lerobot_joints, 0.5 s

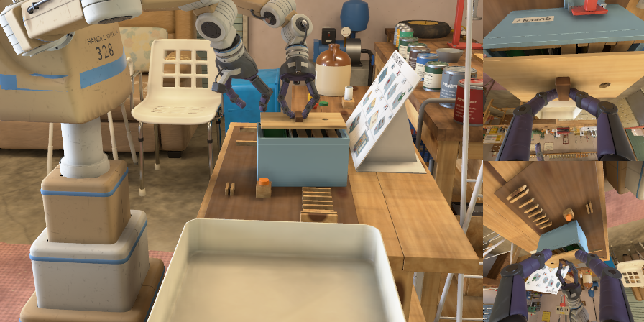R joints 114 44 -105 109 -52 12 10, 452 -159 266, 26 48 -84, -88 47 0, 37, tips 0 -27 146, 0 26 146. L joints 98 5 -123 43 -35 49 -23, 558 60 184, 4 -57 -82, 100 6 0, 14, tips 0 15 145, 0 -15 146. Torso joints 528. Base. Camera 530 -1413 608, -8 93 -35, 100 8 0
{"right_j1.pos": 113.6, "right_j2.pos": 43.6, "right_j3.pos": -104.9, "right_j4.pos": 108.7, "right_j5.pos": -52.1, "right_j6.pos": 12.1, "right_j7.pos": 10.2, "right_grip.pos": 29, "right_thumb_x.pos": 0.0, "right_thumb_y.pos": -27.0, "right_thumb_z.pos": 145.9, "right_index_x.pos": 0.0, "right_index_y.pos": 26.4, "right_index_z.pos": 146.4, "left_j1.pos": 98.1, "left_j2.pos": 5.3, "left_j3.pos": -122.7, "left_j4.pos": 43.0, "left_j5.pos": -35.3, "left_j6.pos": 48.6, "left_j7.pos": -22.8, "left_grip.pos": 11, "left_thumb_x.pos": 0.0, "left_thumb_y.pos": 15.5, "left_thumb_z.pos": 145.3, "left_index_x.pos": 0.0, "left_index_y.pos": -14.7, "left_index_z.pos": 146.0, "t1.pos": 528.3, "forward.pos": 0.0, "left.pos": 0.0, "turn_left.pos": 0.0}

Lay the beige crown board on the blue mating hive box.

{"right_j1.pos": 113.6, "right_j2.pos": 43.6, "right_j3.pos": -104.9, "right_j4.pos": 108.7, "right_j5.pos": -52.1, "right_j6.pos": 12.1, "right_j7.pos": 10.2, "right_grip.pos": 29, "right_thumb_x.pos": 0.0, "right_thumb_y.pos": -26.2, "right_thumb_z.pos": 145.4, "right_index_x.pos": 0.0, "right_index_y.pos": 26.1, "right_index_z.pos": 146.5, "left_j1.pos": 96.9, "left_j2.pos": 6.0, "left_j3.pos": -121.5, "left_j4.pos": 44.5, "left_j5.pos": -34.9, "left_j6.pos": 45.8, "left_j7.pos": -22.6, "left_grip.pos": 0, "left_thumb_x.pos": 0.0, "left_thumb_y.pos": -4.8, "left_thumb_z.pos": 135.4, "left_index_x.pos": 0.0, "left_index_y.pos": 15.8, "left_index_z.pos": 129.5, "t1.pos": 528.3, "forward.pos": 0.0, "left.pos": 0.0, "turn_left.pos": 0.0}
